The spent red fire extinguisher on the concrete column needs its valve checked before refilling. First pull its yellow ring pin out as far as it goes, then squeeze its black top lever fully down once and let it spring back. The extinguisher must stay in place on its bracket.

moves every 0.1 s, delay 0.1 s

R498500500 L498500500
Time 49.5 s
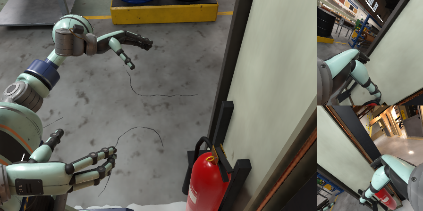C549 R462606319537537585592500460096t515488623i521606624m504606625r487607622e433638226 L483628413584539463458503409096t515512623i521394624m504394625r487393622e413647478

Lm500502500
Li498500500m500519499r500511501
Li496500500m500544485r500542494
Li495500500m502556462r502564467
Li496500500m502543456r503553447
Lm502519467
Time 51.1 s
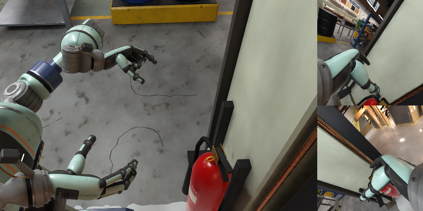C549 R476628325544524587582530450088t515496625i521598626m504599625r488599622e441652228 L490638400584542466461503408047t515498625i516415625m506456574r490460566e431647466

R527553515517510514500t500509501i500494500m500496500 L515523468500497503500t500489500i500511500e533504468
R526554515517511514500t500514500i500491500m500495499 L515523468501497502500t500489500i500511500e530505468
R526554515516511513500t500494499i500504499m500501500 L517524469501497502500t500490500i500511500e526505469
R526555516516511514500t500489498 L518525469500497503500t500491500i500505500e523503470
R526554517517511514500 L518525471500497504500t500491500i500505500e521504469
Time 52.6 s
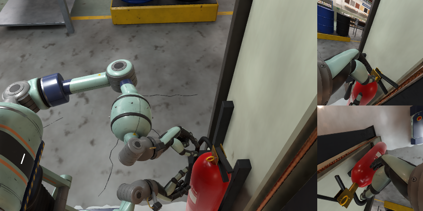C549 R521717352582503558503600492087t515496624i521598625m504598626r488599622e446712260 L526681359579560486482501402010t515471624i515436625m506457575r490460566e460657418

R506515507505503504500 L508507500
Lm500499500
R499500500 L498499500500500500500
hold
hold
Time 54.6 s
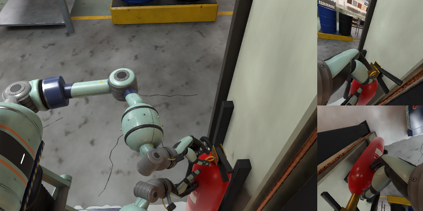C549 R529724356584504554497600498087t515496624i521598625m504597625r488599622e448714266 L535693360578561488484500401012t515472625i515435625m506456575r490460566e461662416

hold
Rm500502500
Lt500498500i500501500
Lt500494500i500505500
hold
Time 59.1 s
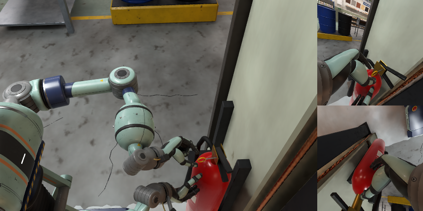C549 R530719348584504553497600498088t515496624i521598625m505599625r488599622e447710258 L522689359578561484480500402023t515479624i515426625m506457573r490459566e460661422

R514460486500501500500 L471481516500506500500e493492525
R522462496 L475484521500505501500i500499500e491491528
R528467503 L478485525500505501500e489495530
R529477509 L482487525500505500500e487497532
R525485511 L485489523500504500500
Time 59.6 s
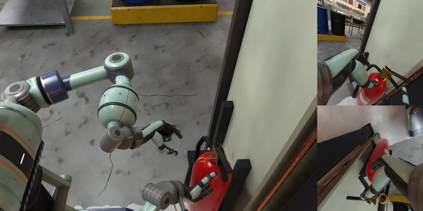C549 R542699344585504553497600498088t515496624i521598625m504598625r488599622e455698262 L508680369575561476469500405032t515485624i515421625m506456575r490459566e454656438

R518493510 L488492517500503500500
R511496507500501499500 L491492512500502500500
R504499504 L495496506
R500500500
hold
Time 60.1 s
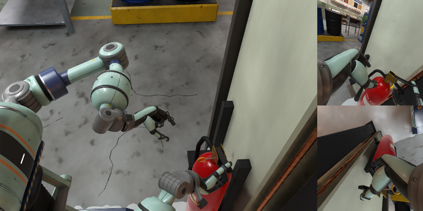C549 R549697348585503552497600498088t515496624i521598625m504598625r488599622e458696267 L504677377574561473465500406032t515486624i515421625m506456575r490459566e450655445

hold
hold
hold
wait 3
R497499501t500504500i500496500m500496500r500497500
R496499501t500507500i500492500m500492500r500493500
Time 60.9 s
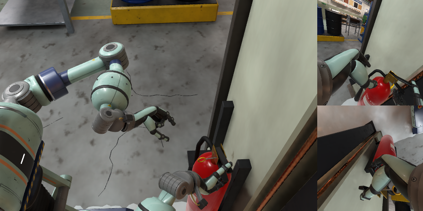C549 R549697348585503552497600498087t515496624i521598625m504598625r488599622e458696267 L504677376574561473465500406032t515486624i515421625m506456575r490459566e450655445

R496499501t500510500i500490500m500489500r500490500
Rt500511500i500489500m500489500r500489500
R497500501t500511500i500499500m500489500r500489500
R497501500t500499500r500489500
R497502500t500517500i500490500m500497500r500497500
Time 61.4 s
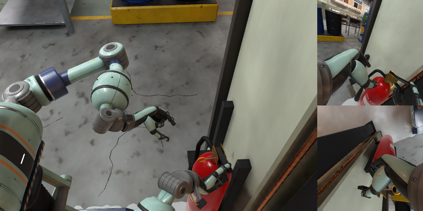C549 R549697349585503552497600498070t515503624i521590625m504586625r488584622e458696267 L504677376574561473465500406032t515486624i515421625m506456575r490459566e450655445

R498502500t502535496i499480499m500494499
R498502500t503551489i499474497m500491498r500502500
R498503500t503544490m500489498r500498500
R497503500t501537487i500468493m500481496r500494499
R496501500t500530488i500467492m500480496
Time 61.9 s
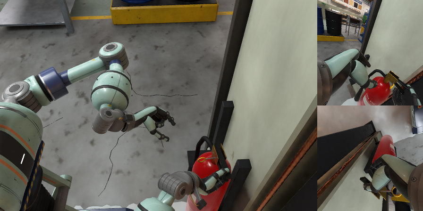C549 R549699349585503552497600498037t518528623i520581625m504579624r488582622e457697267 L504677376574561473465500406032t515486624i515421625m506456575r490459566e450655445

R496500500t499529488i500468492m500481496r500494499
R496500500t499531488i500469492m501483496r500495500
Rt499532487i500471492r500495500
R497500500t499534486m501486496r500495500
R497500500
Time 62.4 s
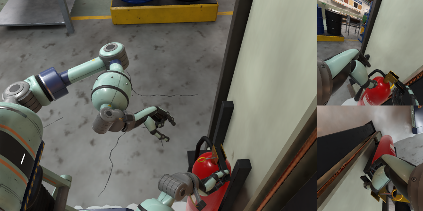C549 R549700348585503552497600498033t518526624i521574625m504572625r488572621e457698267 L504677376574561473465500406032t515486624i515421625m506456575r490459566e450655445

R497500500r500496500
Rt498535485r500496500
hold
R497500500r500496499
hold
Rt497528490i499480495m500491497
R497499500t499510498i500493499m500497499r500499500
R497498500t501500500i500501500m500501500r500501501
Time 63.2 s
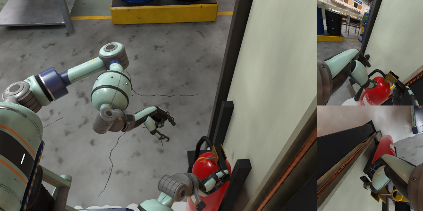C549 R549701348585503552497600499033t518524624i521573625m504571625r487567620e457698267 L504677376574561473465500406032t515486624i515421625m506456575r490459566e450655445

R497496501t500499500r500502501
R498497501i500500499m500500499r500502500
R499498500t500511499i500498500m500498499r500501500
R499498500t500513499i500499500m500499499r500503500
R499497500t500510499i500502500m500503499r501508500
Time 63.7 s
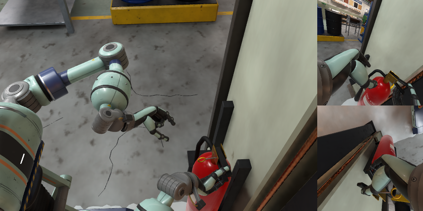C549 R549699349585503552498600498055t517508625i521580626m504577626r487571621e457698267 L504677376574561473465500406032t515486624i515421625m506456575r490459566e450655445

R499497500t499508499i500505499m500507499r501513500
R499498500t498505499i500508499m500510499r501517499
R498499499t498503500i500510499m500512499r500515500
R498500499t499500501i500513500m500513500r500510500
R498500498t499497501i500511500m500510501r499508501
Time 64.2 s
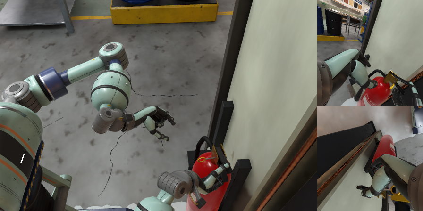C549 R549697349585503552498600498076t514502624i521594625m504592624r488592621e458697267 L504677377574561473465500406032t515486624i515421625m506456575r490459566e450655445

R498499499t500494501i500507501m500508501r500508500
R499497499t501490499i500507499m500508500r500509500
R499496500t501486497m500509500r500511500
R497496499t501491498m500506500r500507500
R491497496500499500500r500504500
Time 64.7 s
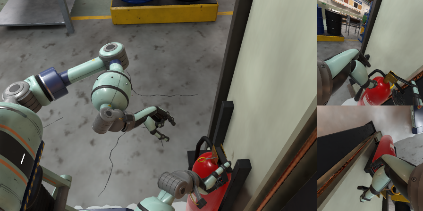C549 R549697348585503552497600498096t515488623i521603625m504606625r488606622e458696267 L504677376574561473465500406032t515486624i515421625m506456575r490459566e450655445

R484498491500498500500
R472498481500497500500
R461497473500496500500
R458497469500495500500
R459497468500494500500
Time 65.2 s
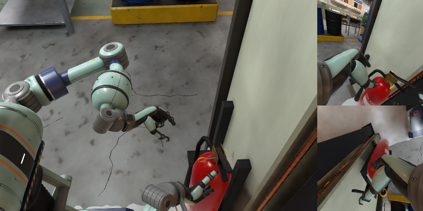C549 R533696337582503557498600498096t515487623i521603625m504606625r488607622e450699251 L504677376574561473465500406032t515486624i515421625m506456575r490459566e450655445

R463498470500495500500
R468498474500496501500
R476498480500496501500
R483498486500497500500
R490499492
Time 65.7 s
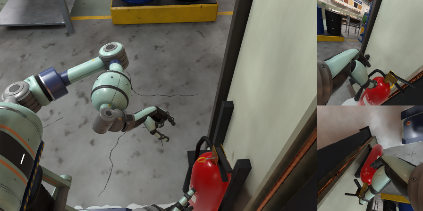C549 R519695325578504563497600497096t515487623i521603625m504606625r488607622e440699236 L504677376574561473465500406032t515486624i515421625m506456575r490459566e450655445

hold
hold
hold
hold
R498499500
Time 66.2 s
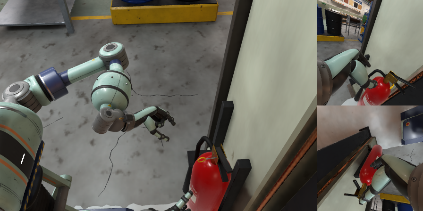C549 R518695324577504563497600497096t515487623i521604625m504606625r488607622e438698233 L504677377574561473465500406032t515486624i515421625m506456575r490459566e450655445

hold
hold
hold
hold
hold
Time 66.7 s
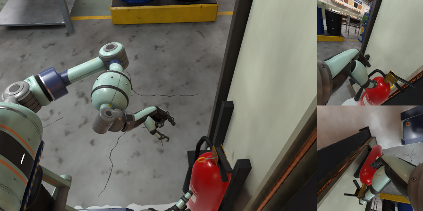C549 R518695324577504563497600497096t515487623i521604625m504606625r488607622e438698233 L504677376574561473465500406032t515486624i515421625m506456575r490459566e450655445

hold
hold
hold
hold
hold
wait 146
done
